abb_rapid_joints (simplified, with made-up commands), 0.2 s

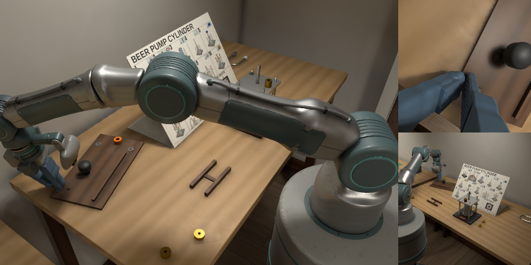R joints -36 66 44 -10 79 -88, 634 386 23, -3 -24 -97, -80 -58 16, 3. Torso joints 125. Base. Camera -65 611 695, 52 -58 -62, -75 -66 0
MoveAbsJ [-36.1,66.0,44.3,-10.3,79.1,-87.6], v10, fine, tool0;
g_MoveTo 3.1;
Set_torso [125.5];
Set_base [0.0,0.0,0.0];

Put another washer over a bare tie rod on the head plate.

MoveAbsJ [-36.1,67.5,41.3,-8.7,81.9,-81.0], v60, fine, tool0;
g_MoveTo 6.5;
